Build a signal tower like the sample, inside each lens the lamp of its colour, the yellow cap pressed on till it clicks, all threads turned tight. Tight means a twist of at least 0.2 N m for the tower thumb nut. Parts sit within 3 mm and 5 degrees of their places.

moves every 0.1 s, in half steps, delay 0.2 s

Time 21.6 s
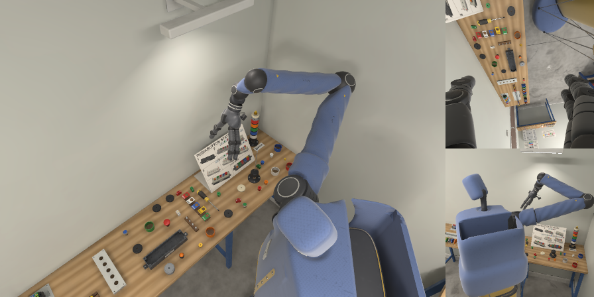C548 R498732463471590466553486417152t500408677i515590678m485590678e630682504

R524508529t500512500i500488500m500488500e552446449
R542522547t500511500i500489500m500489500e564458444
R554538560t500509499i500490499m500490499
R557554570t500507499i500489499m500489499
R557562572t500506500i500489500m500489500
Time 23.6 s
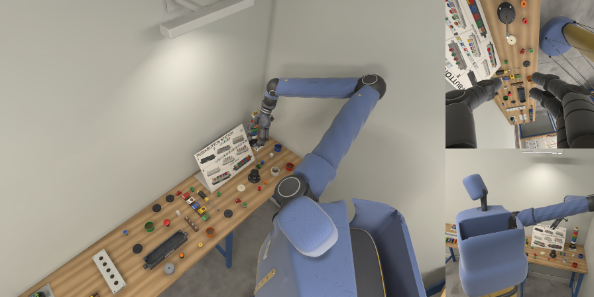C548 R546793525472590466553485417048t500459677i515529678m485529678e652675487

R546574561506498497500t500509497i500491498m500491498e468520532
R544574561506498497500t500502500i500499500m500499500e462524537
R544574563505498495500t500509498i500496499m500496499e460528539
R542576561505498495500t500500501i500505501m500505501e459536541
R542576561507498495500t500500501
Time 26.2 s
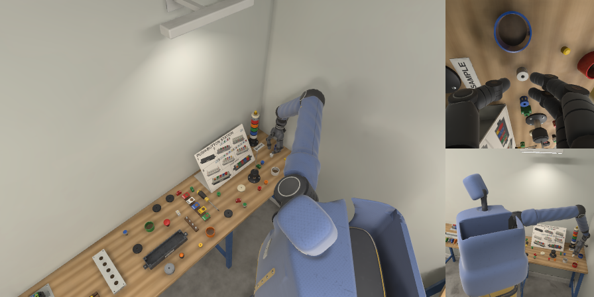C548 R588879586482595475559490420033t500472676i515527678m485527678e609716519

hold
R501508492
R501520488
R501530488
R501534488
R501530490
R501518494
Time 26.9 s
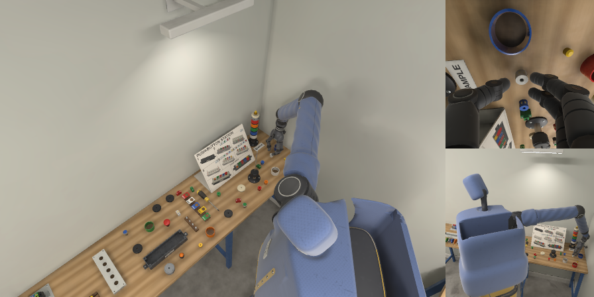C548 R589884584482595475559490420033t500472676i515527678m485527678e607718520

R499506494
Rt500503501i500496500m500496500
hold
Ri500496500m500496500
Rt500505500i500496500m500496500
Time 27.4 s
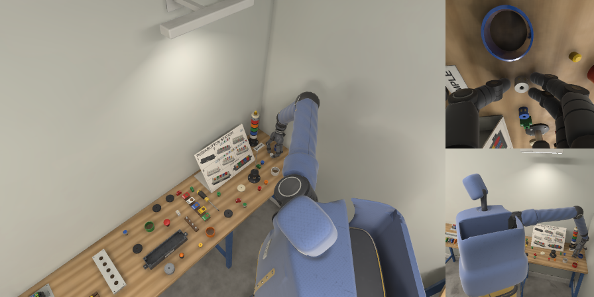C548 R589888584482595475559491420032t500473676i515527678m485527678e604721520

Rt500505500i500496500m500496500
Rt500505500i500496500m500496500
Rt500505500i500496500m500495500
Rt500502500i500495500m500499500
Rt500499500m500501500
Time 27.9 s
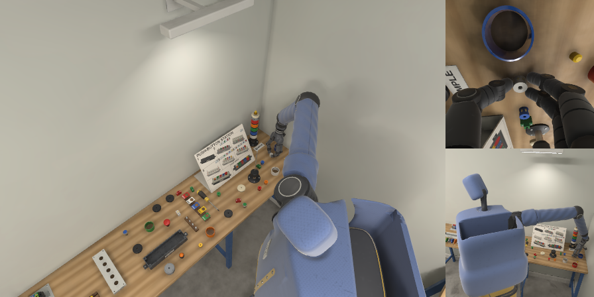C548 R589888584482595476559491420022t500477677i515521678m485521678e604721520

Ri500495500
Ri500495500
Ri500495500
Ri500495500
Ri500494500
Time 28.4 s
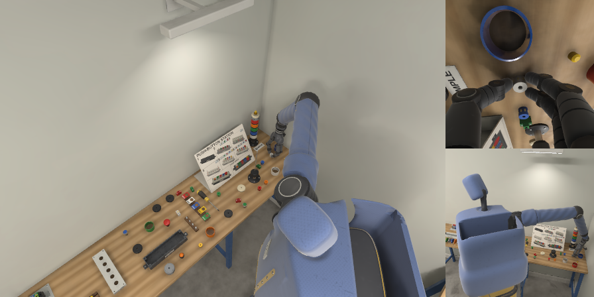C548 R589888584482595475559490420021t500476677i515518678m485521678e604721520

hold
Ri500494500
Rt500503499i500497499m500498499
Rt500506498i500495498m500495499
Rt500508497i500493497m500493498
hold
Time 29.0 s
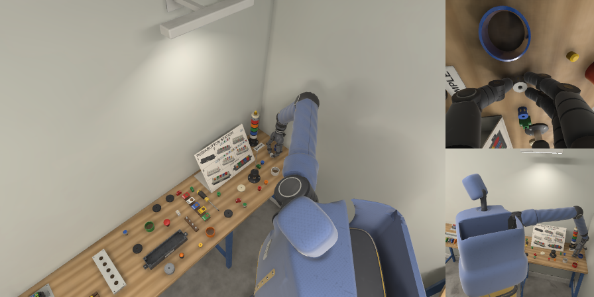C548 R589888583483595475558489420019t500477676i515516678m485520678e604721520

hold
Rt500505499
Ri500495499
R498500496
R498498496e480506504
R498494496e482506502
R497478492e496494502
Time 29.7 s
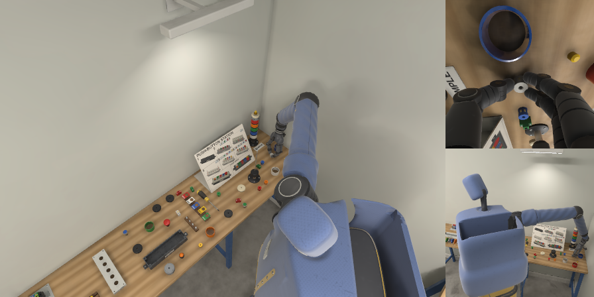C548 R589889584483595475559489420015t500480675i515515677m485520678e604721521

R495458489e510478497
R494432481t500503499i500499500m500495498
R487412473
R482400468
R478400464t500504498i500498499
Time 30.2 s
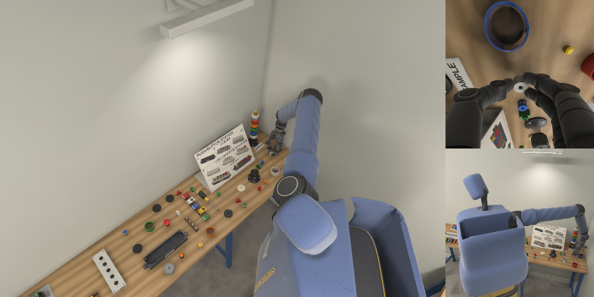C548 R588881582483595475559490420015t500479676i515514677m485519678e608714519

R476402465t500505498i500497499m500494498
R473402463t500506498
R473402461
R473402459
R471404459e525456475
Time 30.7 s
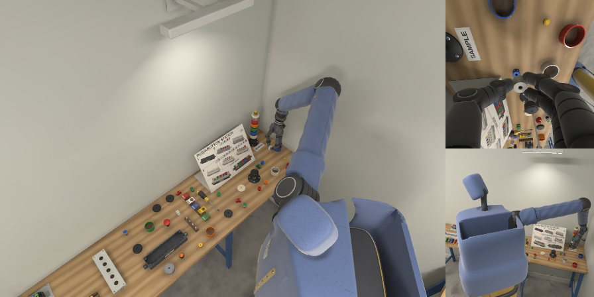C548 R583857574483596476559491420015t500479676i515514677m485519677e621693511

R473404457
R473404457
R471404457
R468406455
R470408453e519460472
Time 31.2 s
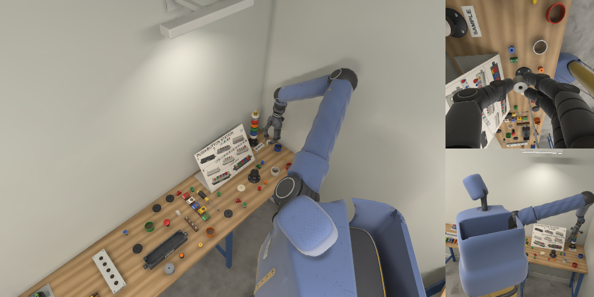C548 R575832564482596476559491420015t500479676i515514677m485519677e631676502

R468410450e519464472
R463416444e513470476
R456428437
R449444432
R449478432
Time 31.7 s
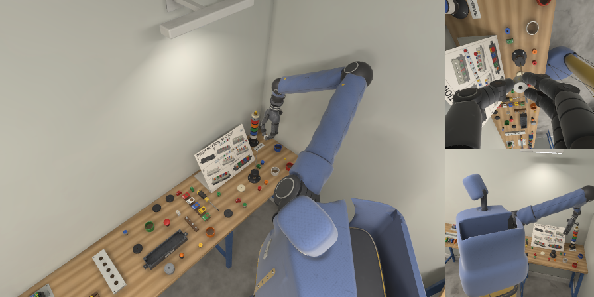C548 R565805550483595476559491419015t500479676i515514677m485519677e637662491

R455508441
R469526461t500504499i500499500
R484528482m500495498
R495518493t500503499
R499504494i500499500
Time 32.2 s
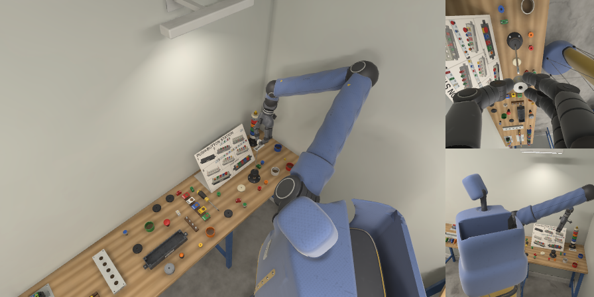C548 R554802535483595475559490420015t500479676i515514677m485519677e640661489

hold
hold
hold
hold
R498514498
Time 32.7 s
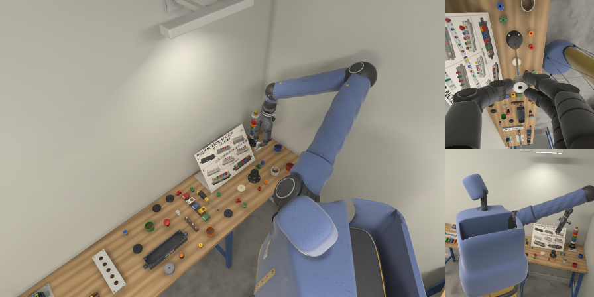C548 R553804534482595475559490420016t500478676i515514678m485519677e639662490

R496528497
R496528497e494528519
R498522498e498522514
R500520496
R500522496
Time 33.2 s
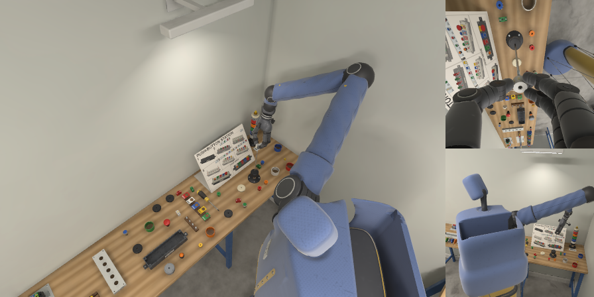C548 R553809534482595475559490420016t500478676i515514678m485519677e639665492

R500536498
R500554498
R498566498
R498570498
R500572498t500505499e482546530
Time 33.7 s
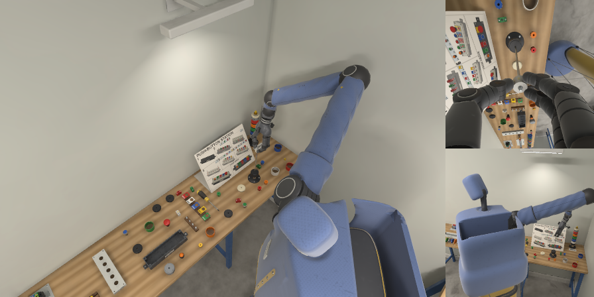C548 R553819533482595475559490420016t500478676i515514678m485519677e637670496

R500570496t500506498i500498499m500494498
R500570496
R500570498t500505498
R500572498t500506498
R500572498e473548527
